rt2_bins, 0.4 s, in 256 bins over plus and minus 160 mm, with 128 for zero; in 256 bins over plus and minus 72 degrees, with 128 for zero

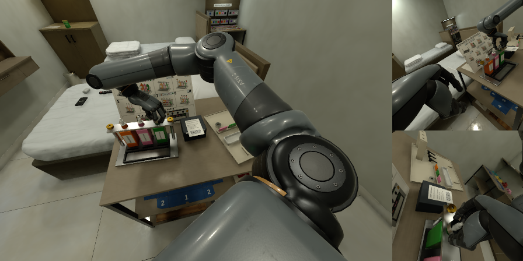R 560 -172 172, 0 0 -100, -82 -57 0, 30, tips 16 24 124, 26 71 125, 6 70 125, -13 40 66. L 617 356 304, -16 -30 -94, -68 72 -12, 12, tips 17 -26 124, 25 -67 125, 6 -44 75, -13 -40 66. Base. Head -38 48. Camera 112 -48 564, 53 -41 -74, -62 -79 0

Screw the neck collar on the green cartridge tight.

0 128 127 128 128 128 87 220 129 135 127 127 123 127 128 126 128 128 128 127 128 128 128 128 128 128 222 128 128 128 128 128 128 128 128 128 128 128 128 128 128 128 128 128
